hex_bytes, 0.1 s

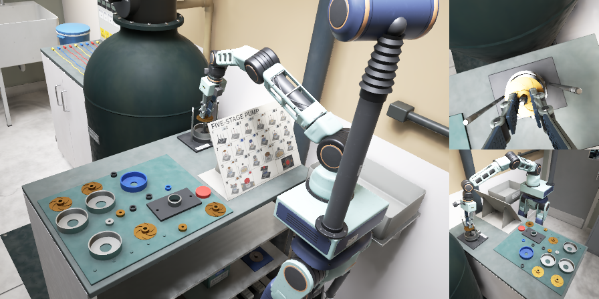R -15 831 1560, -15 97 18, 78 0 63, 23. Base. Camera 974, 5 55 84, 100 -8 0

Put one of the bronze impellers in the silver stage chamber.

7CB8018DA800800800E71800800800
